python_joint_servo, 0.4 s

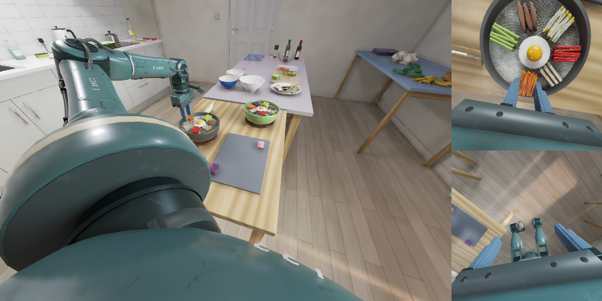R joints 134 23 -103 88 -50 97 -117, 410 -73 350, 0 0 -100, 0 -100 0, 110. L joints 14 104 -35 73 -70 75 -83, 307 675 95, 1 0 -100, -84 -55 -1, 28. Torso joints 349. Base. Head 53 43. Camera 79 67 462, 44 59 -68, 80 -60 0
right.servo_j([2.343, 0.394, -1.791, 1.532, -0.869, 1.701, -2.037])
right.gripper.move(0.110)
left.servo_j([0.250, 1.823, -0.614, 1.275, -1.216, 1.304, -1.442])
left.gripper.move(0.028)
torso.move(0.349)
base.move(0.000, 0.000, 0.000)
head.move(0.932, 0.751)

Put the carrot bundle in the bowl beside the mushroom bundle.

left.servo_j([0.247, 1.812, -0.628, 1.275, -1.219, 1.283, -1.442])
left.gripper.move(0.027)
